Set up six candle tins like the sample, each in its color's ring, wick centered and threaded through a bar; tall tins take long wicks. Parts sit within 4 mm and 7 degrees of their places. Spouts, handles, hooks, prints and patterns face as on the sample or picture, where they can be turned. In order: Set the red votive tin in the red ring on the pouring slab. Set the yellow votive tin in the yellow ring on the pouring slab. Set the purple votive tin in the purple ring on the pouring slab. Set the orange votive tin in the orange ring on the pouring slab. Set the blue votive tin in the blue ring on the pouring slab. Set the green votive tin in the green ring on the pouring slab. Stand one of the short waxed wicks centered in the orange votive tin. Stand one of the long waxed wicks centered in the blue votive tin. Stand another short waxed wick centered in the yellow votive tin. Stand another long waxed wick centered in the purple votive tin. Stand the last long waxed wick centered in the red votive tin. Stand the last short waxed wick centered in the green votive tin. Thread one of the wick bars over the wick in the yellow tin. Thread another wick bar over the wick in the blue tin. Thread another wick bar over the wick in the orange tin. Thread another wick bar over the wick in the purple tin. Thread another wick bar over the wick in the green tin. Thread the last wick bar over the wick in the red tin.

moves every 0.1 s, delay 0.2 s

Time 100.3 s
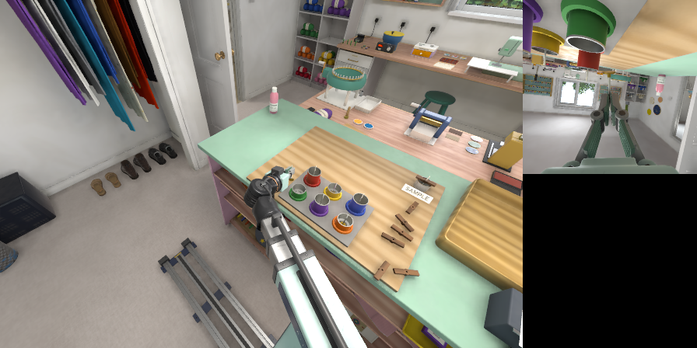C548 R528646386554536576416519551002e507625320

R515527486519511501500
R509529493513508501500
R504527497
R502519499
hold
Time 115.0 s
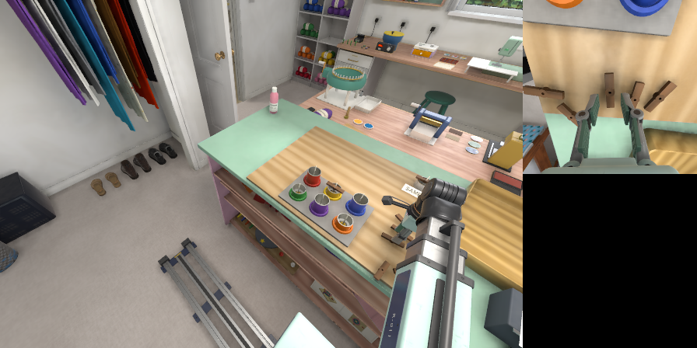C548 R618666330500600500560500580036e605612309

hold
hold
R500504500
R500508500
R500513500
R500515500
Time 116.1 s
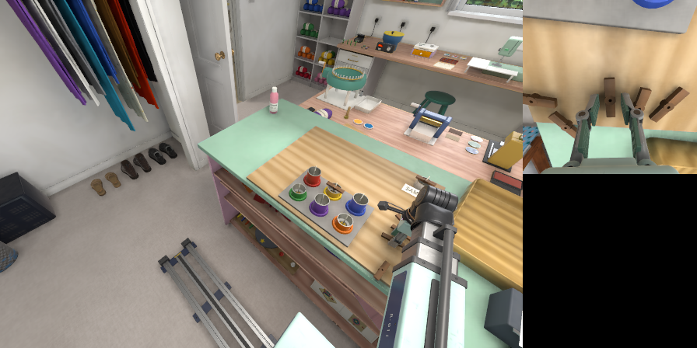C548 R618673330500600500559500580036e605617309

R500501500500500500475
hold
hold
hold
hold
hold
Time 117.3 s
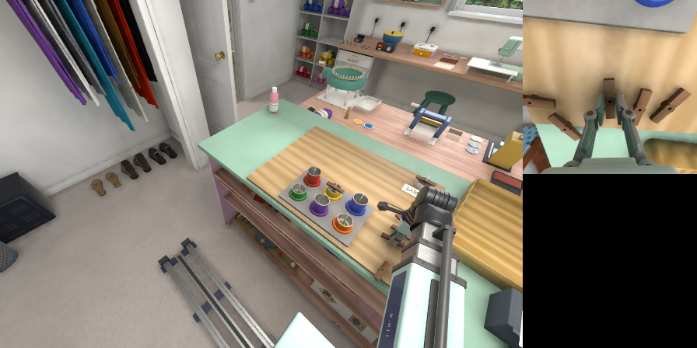C548 R618673330500600500559500580018e605618309

R491454514500503500500
R483449525500504500500
R475450534500504500500
R469455543499504500500
R466459548499504500500
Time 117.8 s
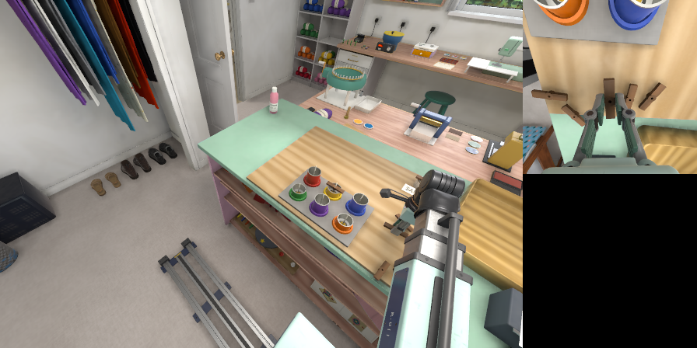C548 R616660333500600500562499579018e604608312

R464464552500504501500
R463468553500504501500
R464477550500504501500
R468488545500504500500
R478501531
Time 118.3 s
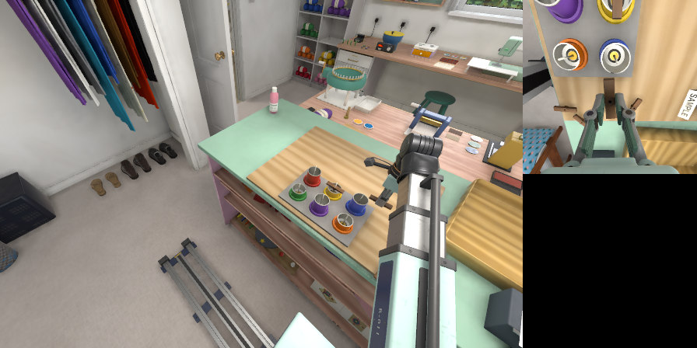C548 R602643354500600500566500575018e594594329

R487509518501503500500
R494511507
R498507503
hold
R500501500
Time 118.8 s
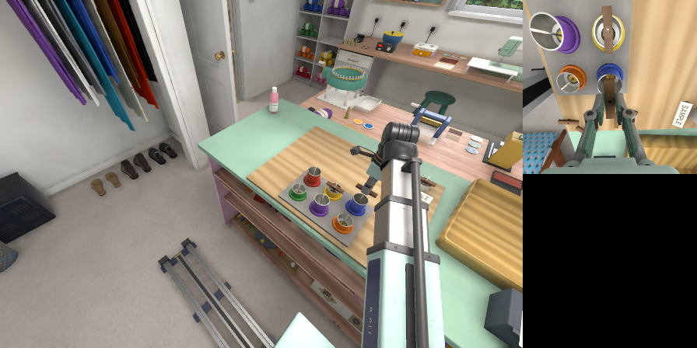C548 R595644363500600500569500572018e587593340

hold
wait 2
R500502500
R500505500500499500500
R500508500
R500510500
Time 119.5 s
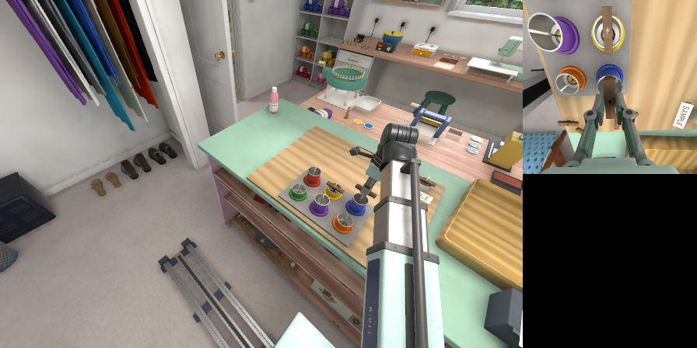C548 R595645364500600500569500572018e587594340

R500511500
R500513500
R500515500
R500516500
R500516500
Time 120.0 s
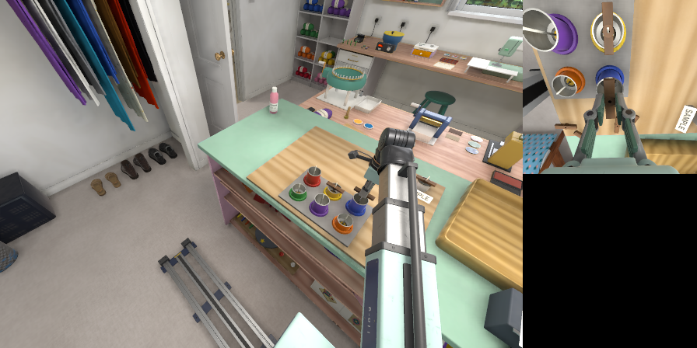C548 R595649364500600500569500573018e587597340

R500514500
R500512500
R500509500
R500506500
R500503500500500500518
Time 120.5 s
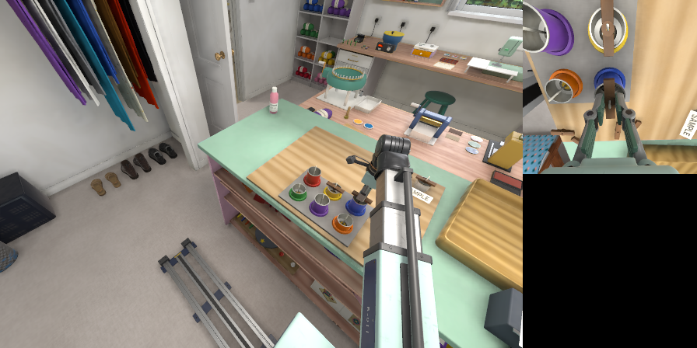C548 R595655364500600500569500573018e587602340

R500502500
hold
hold
hold
hold
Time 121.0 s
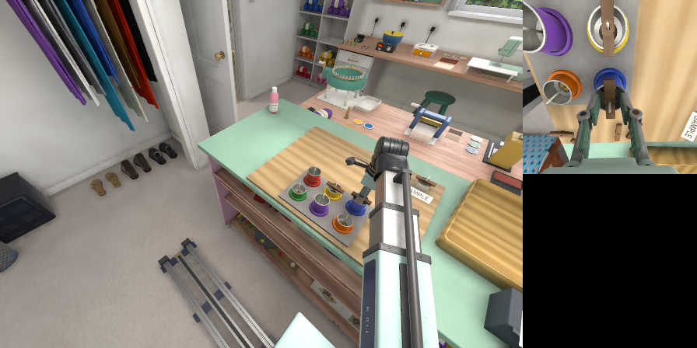C548 R595656364500600500569500573036e587603340

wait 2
R500491500500502500500
R501482500500504500500
R504467498500508500500
R511459496500510500500
R527465490500512500500
R543479483500512500500
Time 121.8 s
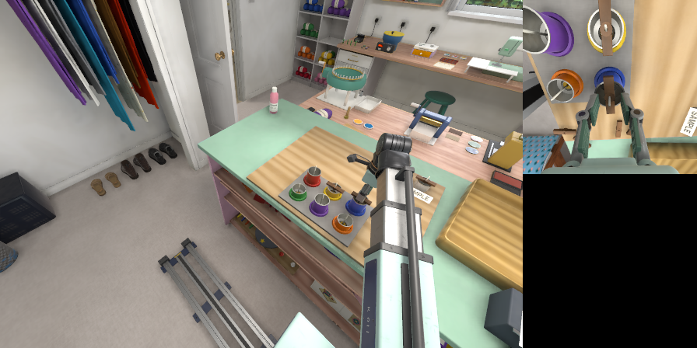C548 R595651363500600500571500570036e587599340

R555497479500513500500
R560511477499513500500
R561520477499513500500
R560526477500512500500
R558531477500512500500
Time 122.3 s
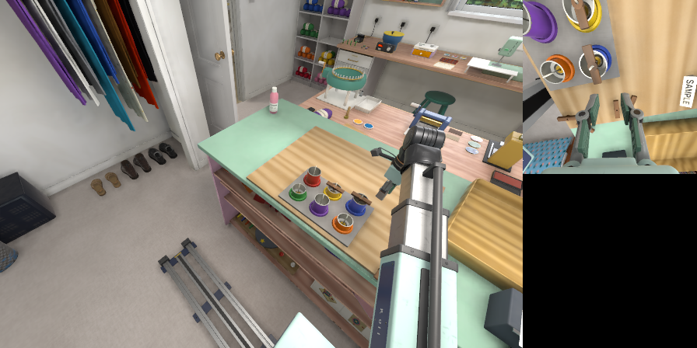C548 R611644358500600500582500558036e601593335

R553537479500512500500
R543541483500513500500
R531542488500512499500
R518536492500510499500
R509528496
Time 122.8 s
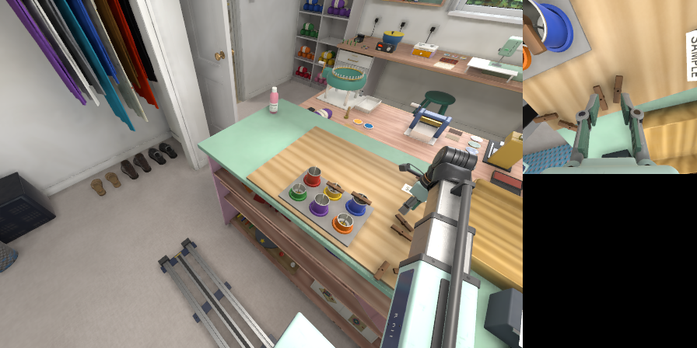C548 R632656349499600500590501543036e619604329

R504518498
hold
hold
hold
hold
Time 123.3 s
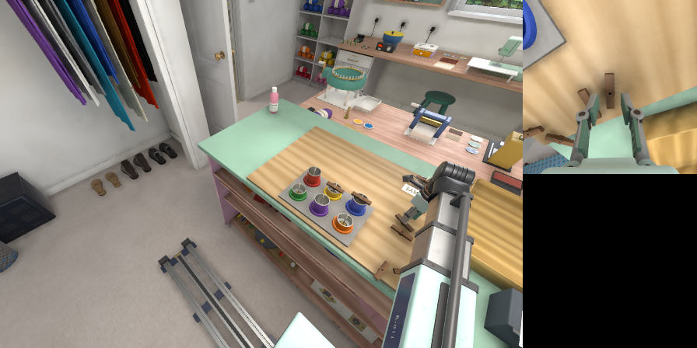C548 R637667347500600500594500535036e623612327

R500504501
R500508501
R500513501
R499515500
R499514500
R500510500
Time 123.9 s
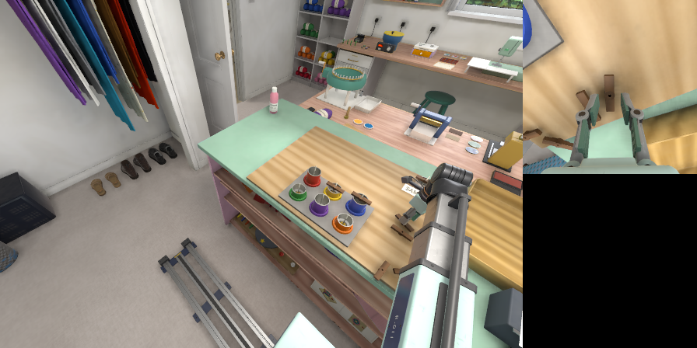C548 R637669348500600500594500535036e623614327

R500506500
hold
hold
R500501500500501500475
hold
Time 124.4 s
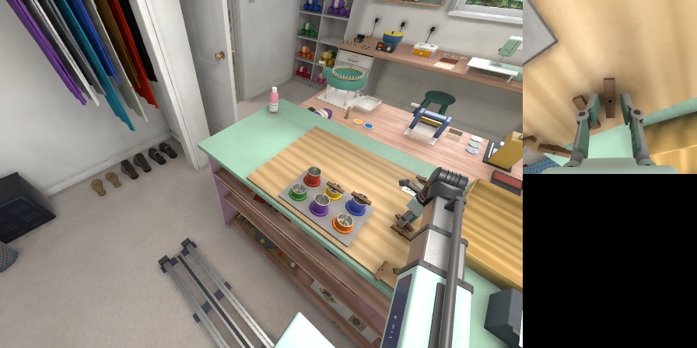C548 R637673348500600500594500535036e623618327

hold
R500500500500500500500
hold
R500500500500500500492
hold
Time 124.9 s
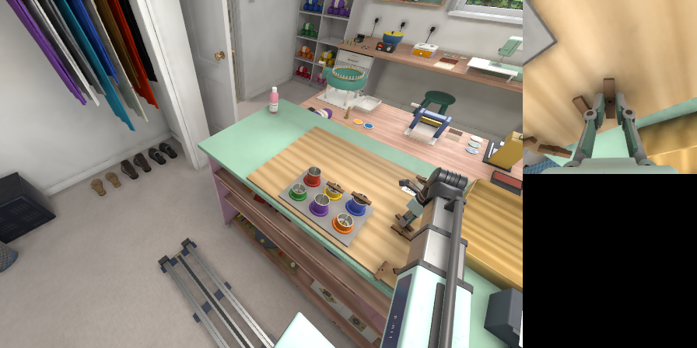C548 R637673348500600500594500534018e623618327

hold
R499490500500498500500
R497480500500495500500
R488465499500492500500
R476455499500490500500
R460452498500489500500
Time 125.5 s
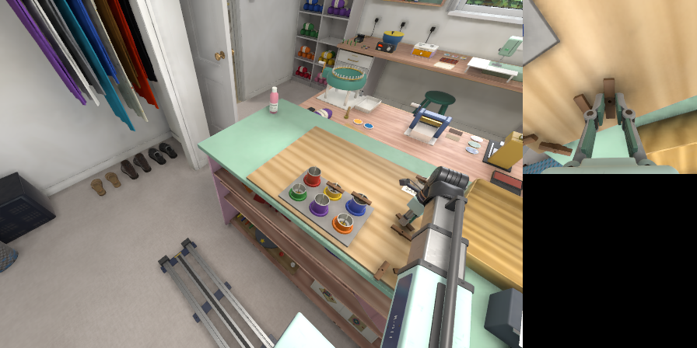C548 R637671348500600500593500536018e623616327

R448455498500488500500
R438463497500488500500
R432470497500488501500
R428477496500488501500
R427481497500488501500
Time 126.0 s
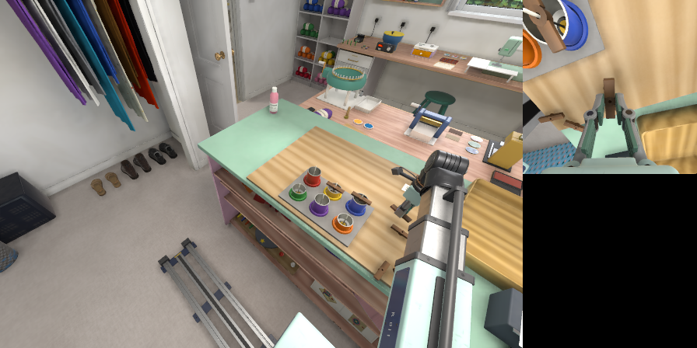C548 R622654347501600500587499549018e609602326

R426486496500488500500
R426489497500488500500
R430496496499488501500
R439503497500488501500
R457511498500490501500
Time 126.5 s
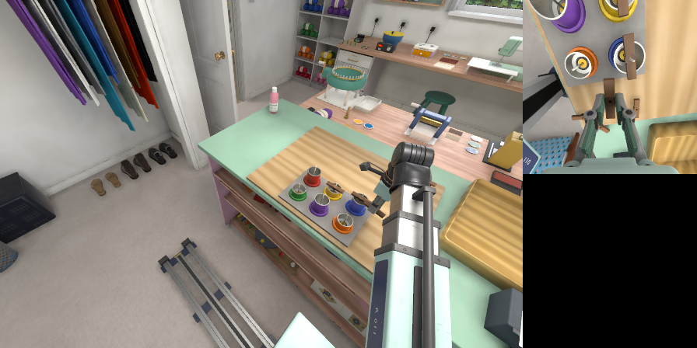C548 R594646346501600500578499563018e585596323

R475515499500493501500
R489513500
R496508500
R498504500500499500500
R499501500
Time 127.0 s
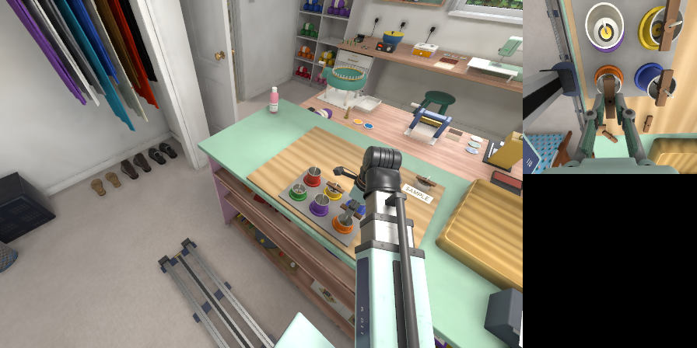C548 R577650345500600500570500572018e572599321

hold
hold
R500502500
R500505500
R500508500
R500510500
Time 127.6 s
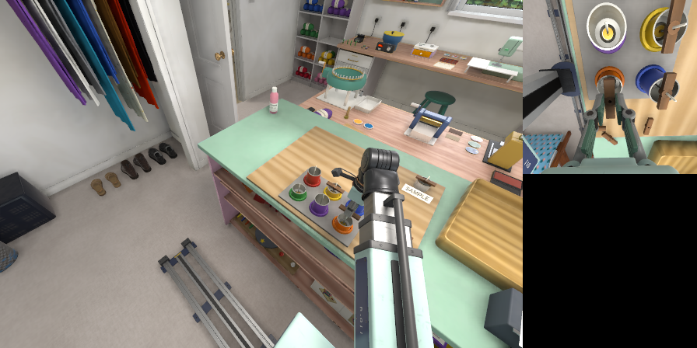C548 R577651345500600500569500572018e571600321

R500512500
R500513500
R500515500
R500515499
R500515500
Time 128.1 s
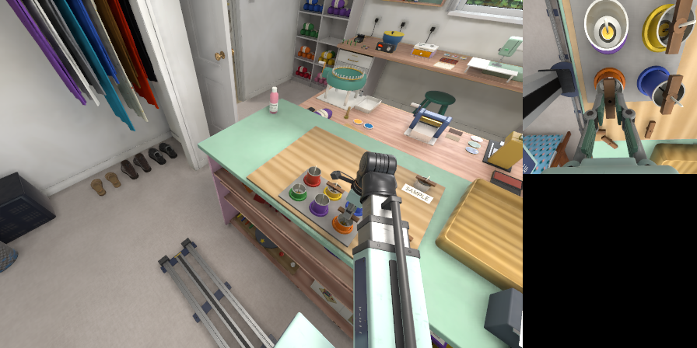C548 R577655345500600500569500572018e571603321

R501515500
R500513500
R500510500
hold
R500503500500500500518
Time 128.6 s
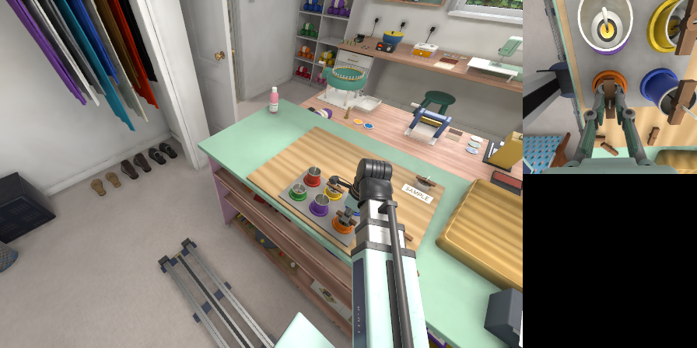C548 R577660345500600500569500572018e571608321

hold
hold
hold
hold
hold
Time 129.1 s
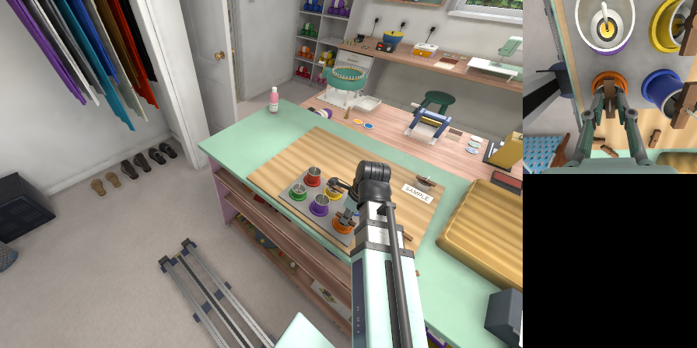C548 R577662345500600500569500572033e571609321

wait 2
R500492500
R501482500500501500500
R506467499
R514459498500502500500
R531467495500502500500
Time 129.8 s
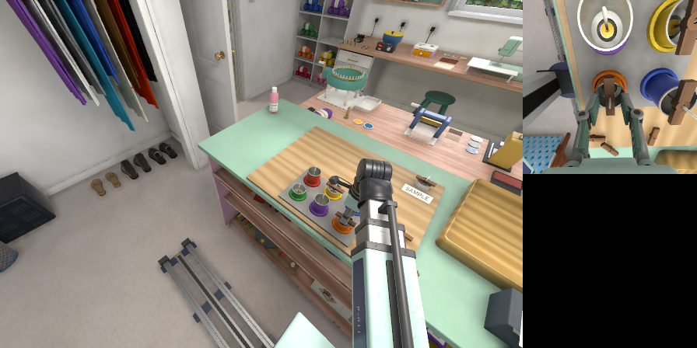C548 R577659345500600500569500572036e571607321

R548482493500502500500
R561499491500503500500
R567511490
R567518490500503500500
R567522490
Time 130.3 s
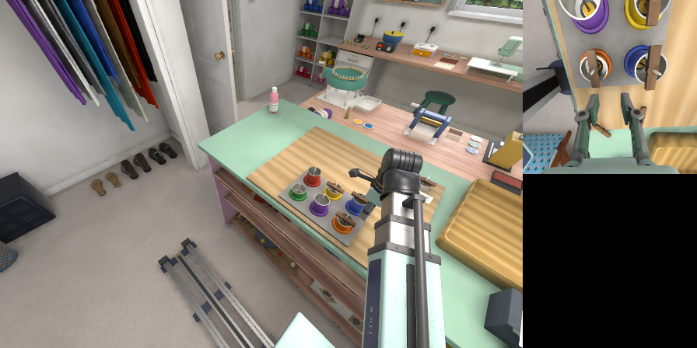C548 R592650343500600500571500570036e582599320

R567525490500502499500
R565526490500502499500
R560526491500502499500
R552524492500503499500
R537522495
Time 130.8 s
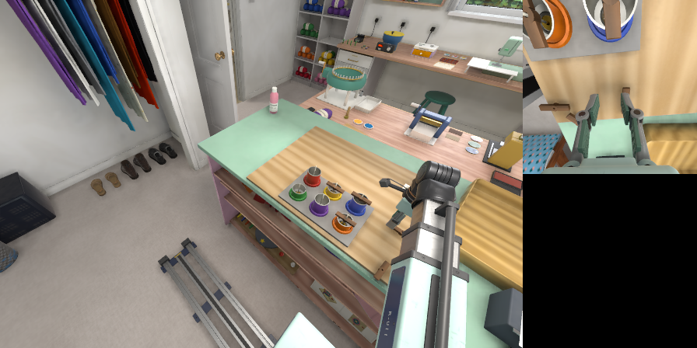C548 R618659339499600500574500568036e604605318

R522519496
R510514498
R504508499
hold
hold
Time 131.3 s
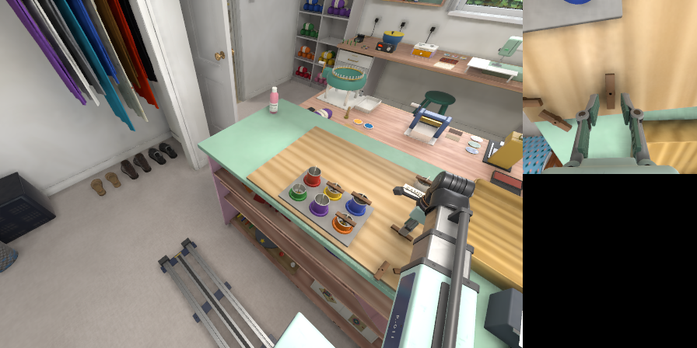C548 R630667337500600500575500566036e615612317

hold
R500504500
R500508500
R500513500
R500515500
R500514500
R500511500
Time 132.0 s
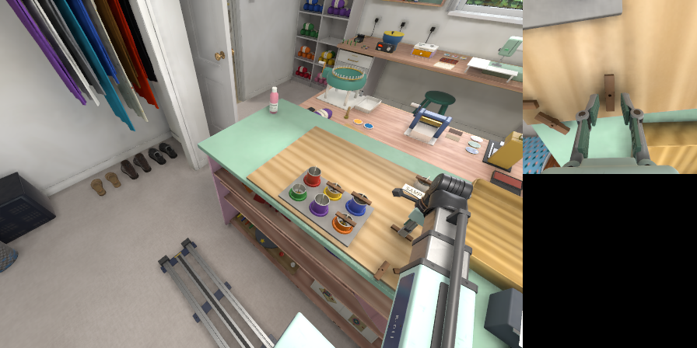C548 R630669337500600500575500566036e616614317

hold
hold
hold
R500500500500500500475
hold
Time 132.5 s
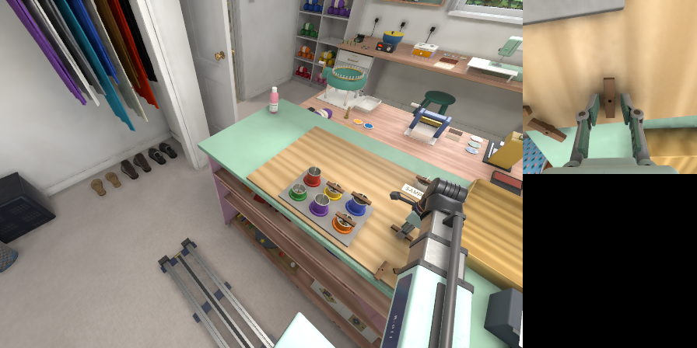C548 R630673337500600500575500566036e616618317

hold
hold
hold
R500500500500500500492
hold
